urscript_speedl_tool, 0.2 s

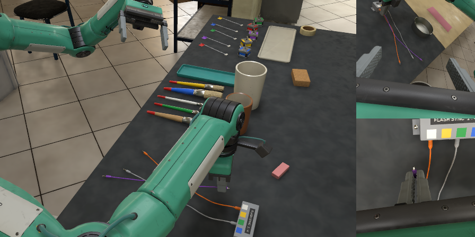R 109 624 532, 9 100 -2, -22 0 -98, 6. L -90 400 852, 12 43 -90, -90 -34 -29, 110. Camera 676, 0 62 79, 100 0 0

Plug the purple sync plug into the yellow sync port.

speedl(in_tool([0.034, 0.166, 0.019, -0.03, 0.01, 0.36]), a=5) # right
rq_move(255) # right
speedl(in_tool([0.001, 0.001, 0.001, 0.00, 0.00, 0.00]), a=5) # left
rq_move(0) # left
